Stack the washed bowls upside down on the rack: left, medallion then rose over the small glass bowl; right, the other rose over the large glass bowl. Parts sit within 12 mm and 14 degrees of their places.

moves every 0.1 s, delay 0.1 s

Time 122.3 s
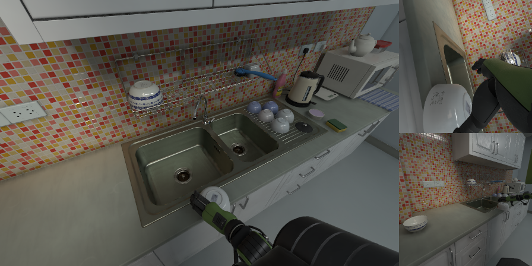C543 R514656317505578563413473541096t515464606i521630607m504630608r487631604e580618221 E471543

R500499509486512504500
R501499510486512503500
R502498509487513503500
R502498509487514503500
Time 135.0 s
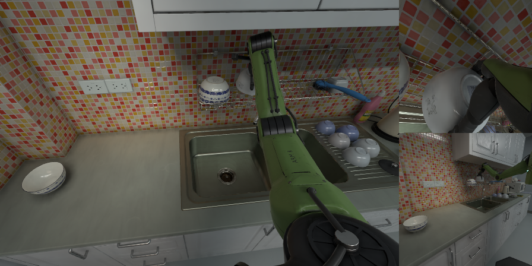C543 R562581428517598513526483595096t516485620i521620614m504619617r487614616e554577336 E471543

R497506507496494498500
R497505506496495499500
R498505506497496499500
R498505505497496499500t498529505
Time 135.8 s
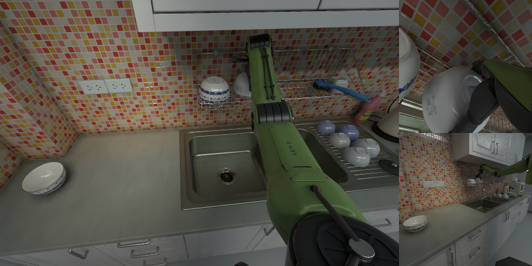C543 R561588433519598504511494599096t515485620i521620614m504619617r487614616e549568339 E471543

R498508502497496499500
R497511501497497500500
R497513501498498500500
R498512501499499500500
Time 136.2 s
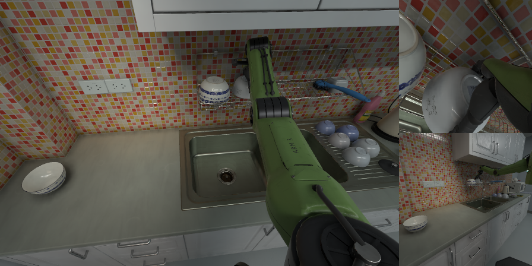C543 R560592434520598500505498600096t515485620i521620614m504619617r487614616e548565340 E471543

R499507500
hold
hold
hold
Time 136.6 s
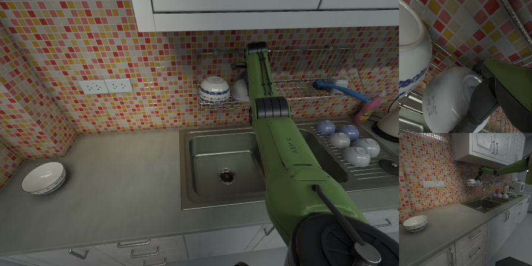C543 R560596434520598499505500600096t515485620i521620614m504619617r487614616e547565339 E471543

hold
R499498499500500500500t500529505i499488505
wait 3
R500500499
R500501499500501500500
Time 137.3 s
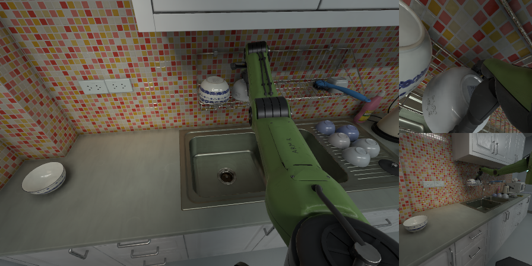C543 R560595434520598499505500600096t515485620i521620614m504619617r487614616e547565340 E471543

R499502499
R500503499
R500504499
R500504499500501500500
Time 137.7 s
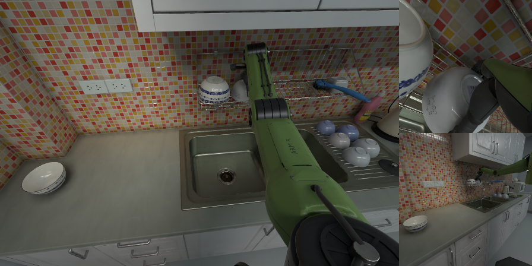C543 R560597434520598499506500600096t515485620i521620614m504619617r487614616e547566339 E471543

R499504499t501529505i498487505m501484504r501497502
R499504499t501530505
R500505499
R500499500500500500500
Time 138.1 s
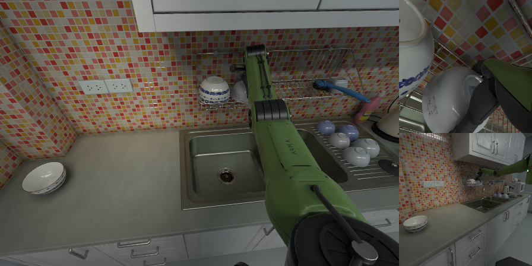C543 R560598434520598499506499600096t515485620i521620614m504619617r487614617e548567340 E471543

R499499500
Rr500498501
hold
Rr500499500
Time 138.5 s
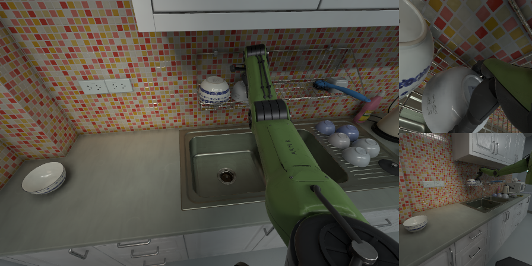C543 R559598434520598499506500600096t516485620i521620614m503619618r487614617e548567339 E471543

R500500500
R500501500t500523505i499490504m501488503r501500500
R500500499t500508502i500497501m500496501r500500501
R500499499t499499500i500501500m500501500r500501500
R500492499t502498499i500502498m500502498r500502499
R500484498501500500500t500497498i500503497m500503497r500503497
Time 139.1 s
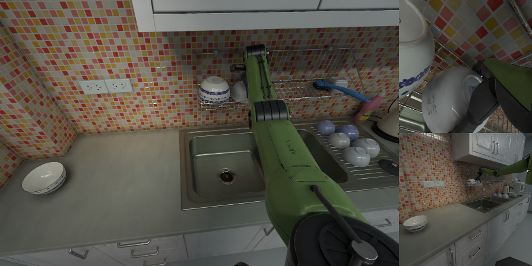C543 R560598434520598499507500600096t516483620i521622614m503620617r487615617e548567339 E471543

R501482496503502500500t505495497i500505496m500504496r500505496
R501486493504505500500t496487492i500506496m500509492r500514489
R501489492505507501500t496485490i500505496
R501490490505508501500t497488491
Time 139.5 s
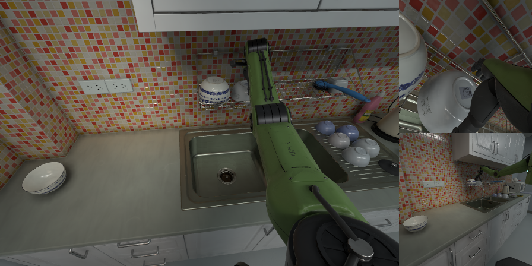C543 R560591432520598503511495599096t516473615i521627609m503627611r487625610e549569339 E471543

R502492487506509502500m501502499r500503497
R503493485506510502500t501497497i500501500
R502493482507510502500i500501500
R500493479508511503500
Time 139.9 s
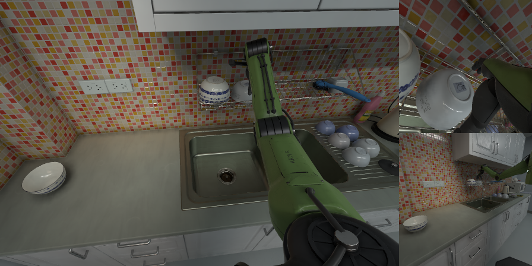C543 R561587427518598509525486596096t515464607i521629607m504631608r487630605e553578336 E471543

R499495473509512503500
R499496468509513504500
R498498463509513504500
R494501460510511504500
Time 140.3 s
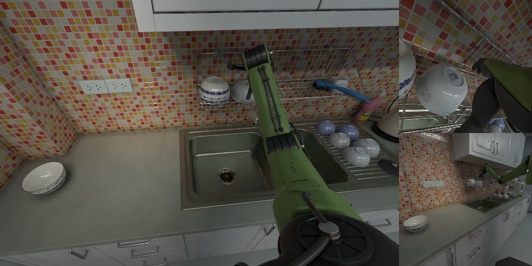C543 R560585415516597520542475587096t515464607i521630607m504631608r487631605e561589330 E471543

R490508458510506501500
R487514457510502499500
R484519457508497497500
R481523458506493496500
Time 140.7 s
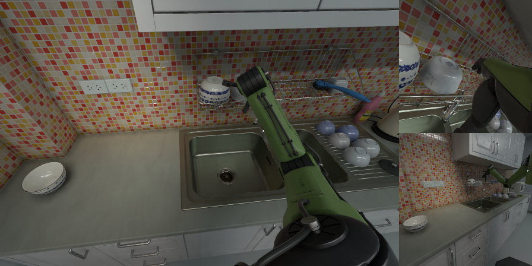C543 R556589397517592535548462579096t515464607i521630607m504631608r487631605e573598319 E471543

R480529461503489495500
R480532464501486494500
R481528468499486495500
R484523473499488496500
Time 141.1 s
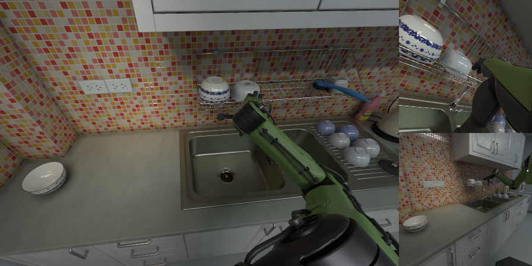C543 R548600381518589542531454583096t515464607i521630607m504630608r487631605e585604305 E471543

R487517479498491498500
R491512485498494499500
R494506493
hold
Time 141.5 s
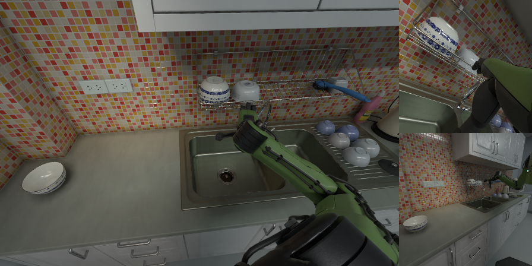C543 R544607373516589543520455587096t515464607i521630607m504630608r487631605e591604298 E471543

R499501500
hold
R500500500
hold
hold
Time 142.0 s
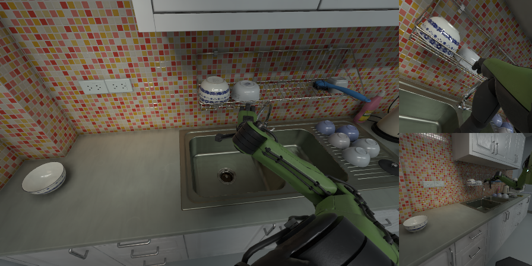C543 R543607373515589543520455587096t515464607i521630607m504630608r487631605e591605297 E471543

hold
R500500501
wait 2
R500500500
hold
B500500503
B500500510
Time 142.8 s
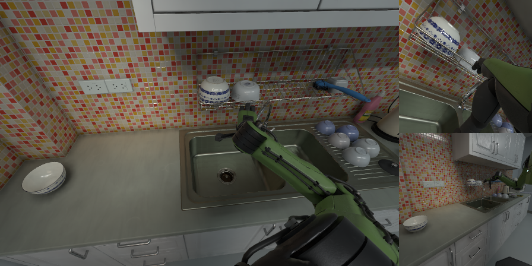C543 R543607373515589542520455587096t515464607i521630607m504630608r487631605e591605297 E471543

B500500522
R499500500 B500500534
B500500544
R498500500 B500500553
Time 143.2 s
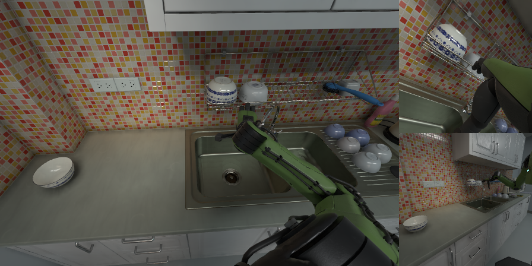C543 R543607373515589543520455587096t515464607i521630607m504630608r487631605e590605297 E471543

B500500561
B500500569
B500500574
B500500577
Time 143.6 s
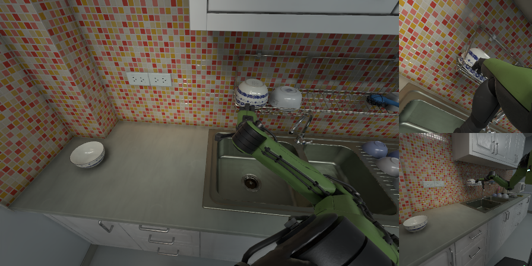C543 R543607373515589542520455587096t515464607i521630607m504630608r487631605e590605297 E471543

R499500500 B500500579
B500500580
B500500578
B500500575
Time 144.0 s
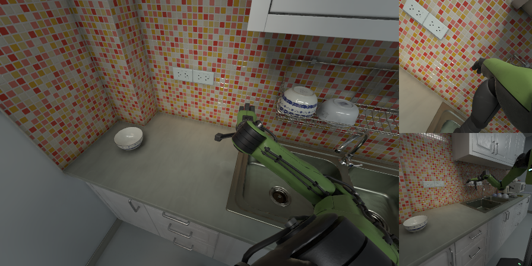C543 R543607373515589542520455587096t515464607i521630607m504630608r487631605e590605297 E471543

B500500570
B500500563
B500500555
B500500546
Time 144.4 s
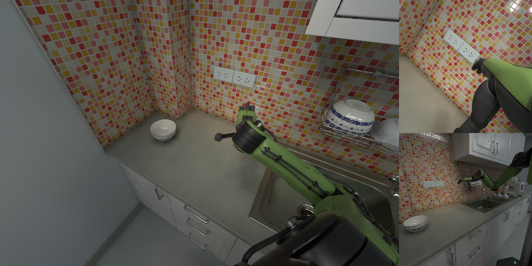C543 R543607373515589542520455587096t515464607i521630607m504630608r487631605e590605297 E471543

B500500536
R501500499 B500500524
B500500513
hold
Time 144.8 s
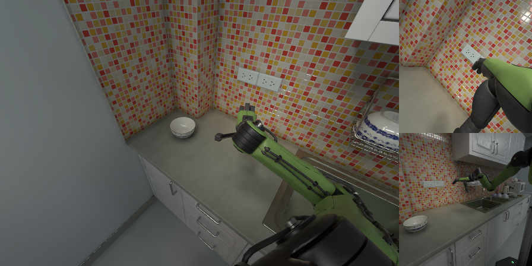C543 R543607373515589542520455587096t515464607i521630607m504630608r487631605e591605297 E471543

R501499500
hold
R500500500
hold
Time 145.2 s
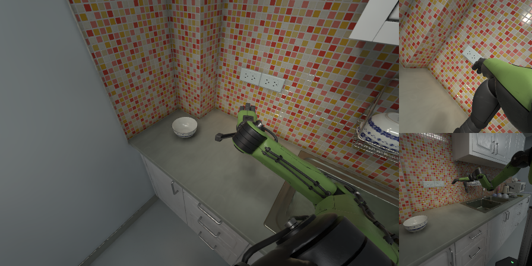C543 R543607373515589543520455587096t515464607i521630607m504630608r487631605e591605297 E471543

hold
hold
R499504509t500507506i500491507m500491507r501492507
R497509520498499501500t500512510i500488510m500487510r501488510
R495516531497499502500i500488510m500488510r500488509
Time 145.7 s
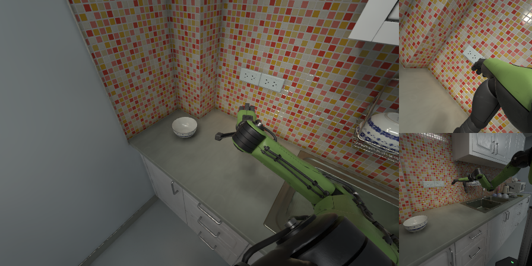C543 R543608376515590542520456587096t515467609i521626611m504626612r487627608e590605298 E471543

R492520538497498502500t500508506i500488509m500488509r500488508
R489524541497496503500t500505503i500486508m500488507r500488508
R485526541497495503500t500504502i500485507m500487505r500489506
R481528539497494503500t500504502i500485504m500487503r500488504
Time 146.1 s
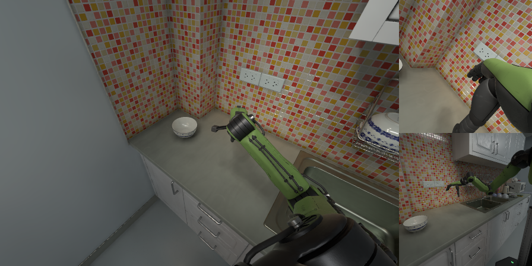C543 R539618392510592537518461591096t515478618i521609623m504610623r488611619e578613301 E471543

R477528536497493503500t500505503i500489502m500489501r500488501
R472528532497492502500t500508504i500490500m500488500r500488500
R468527529498492502500t500509504i500489500m500488500r500488500
R464526525498492503500t500512503i500489500m500488500r500488500
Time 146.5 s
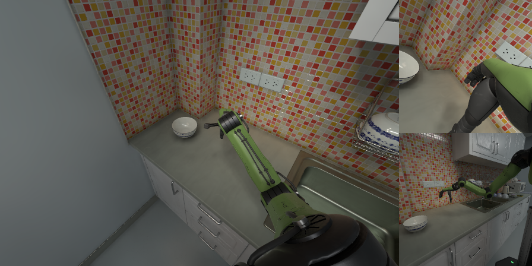C543 R528630406503594533509467594094t515485622i521593625m504595625r488596621e561618306 E471543

R461525522499491502500t500511502i500488500m500488500r500487500
R458523518499490502500t500510501i500495500m500494500r500490500
R456521515499490502500t500513500i500495500m500495500r500495500
R453518511500490501500t500512500m500497500r500498500
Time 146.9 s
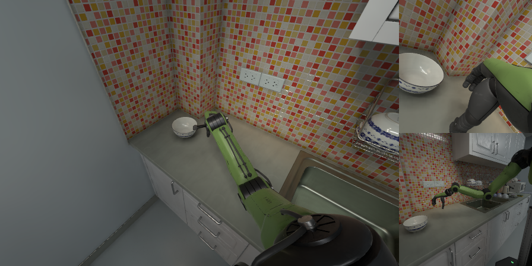C543 R510641415496595530498470595068t515499625i521582625m504583625r488581621e544618311 E471543

R454516508500490501500t500511500r500499500
R457513505500491501500t500502500i500497500
R462510503501493501500t501513499i500491499m500495499
R470507501501494501500t500501500i500499500m499500500
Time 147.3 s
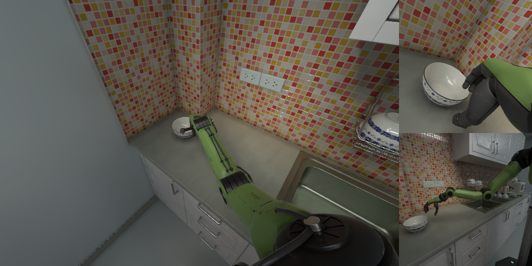C543 R492647419491595529485470594054t515510625i521578626m504580625r488580621e530616314 E471543

R477504500501496501500t501513499i500496499m500497500
R488502500500498500500t500499500i500505500m500502500
R496501499500499500500i500504500m500501500
hold
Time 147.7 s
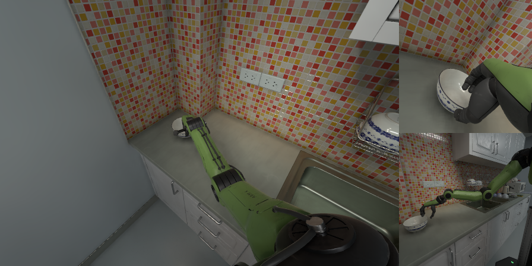C543 R484649419489595529480469593044t516518624i521576625m504578625r488580621e524614315 E471543

R500500500
hold
hold
R499504501t500504500i500496500m500496500r500496500
R499509503t500505500i500495500r500495500
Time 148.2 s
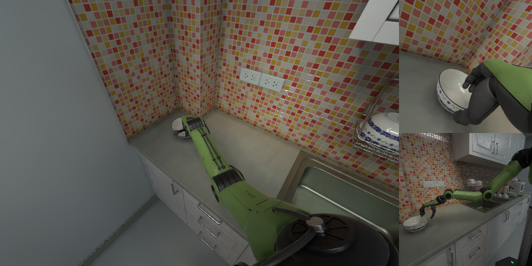C543 R484649419489595529480469593049t515515624i521579625m504579625r488580621e524614315 E471543

R499515505i500495500m500496500r500495500
R499519506t500504500i500495500m500496500r500495500
R500520505500499500500t500504500i500496500m500496500r500495500
R500517503i500496500m500496500r500495500
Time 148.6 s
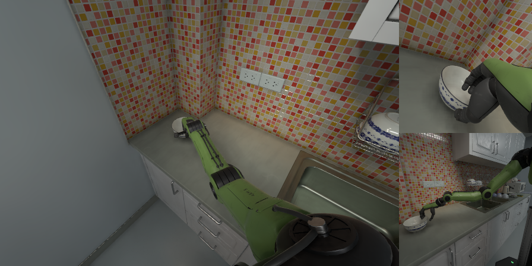C543 R483655421488595529480469593039t515520624i521573625m504574625r488574622e522612317 E471543

R500513501t499503500i500496500m500496500r500495500
R500509501t499504500i500496500m500496500r500495500
R500505501i500496500m500496500r500495500
Rt500504500i500496500m500496500r500495500
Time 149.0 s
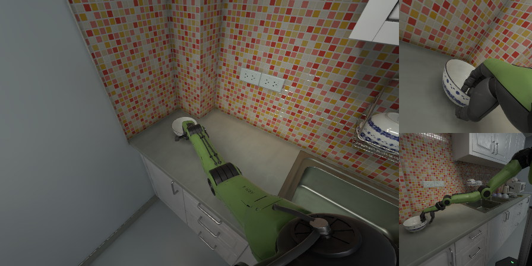C543 R483661422488595529479469593030t515524624i521568625m504569625r488568622e521610318 E471543

Rt500504500i500496500m500496500r500495500
Rt500504500i500496500m500496500r500495500
Rt500504500i500496500m500496500r500495500
Rt500504500i500495500m500496500r500495500
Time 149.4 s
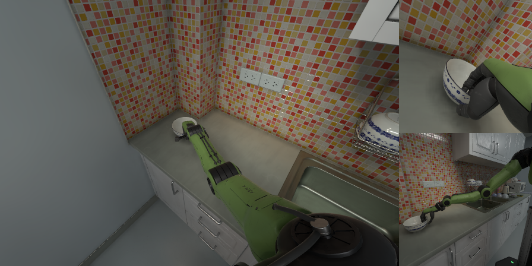C543 R483661422488595529479469593020t515528624i521563625m504564625r488562622e521610318 E471543

Rt500504500i500495500m500496500r500499500
Rt500504500i500495500m500496500r500500499
Rt500505500i500495500m500496500
Rt500505500i500495500m500496500
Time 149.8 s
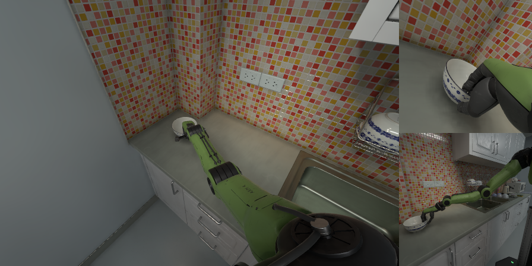C543 R483661422488595529479469593010t515533624i521558625m504559625r488560622e521609318 E471543

Rt500505500i500499500m500496500
Rt500505500i500500499m500496500r500501500
Rt500505500m500500501r500501500
Ri500498500m500499500
